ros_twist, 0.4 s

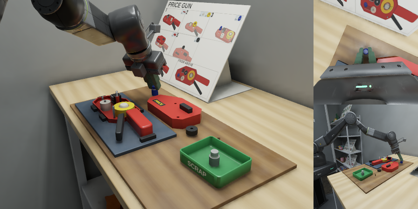R 795 315 52, 47 6 -88, 13 -99 0, 14. Camera 177 -204 347, 70 58 -41, 62 -78 -5

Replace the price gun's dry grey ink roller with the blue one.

twist: {linear: {x: -0.030, y: 0.018, z: 0.129}, angular: {x: 0.00, y: 0.00, z: 0.03}}
gripper: {position: 0.000}
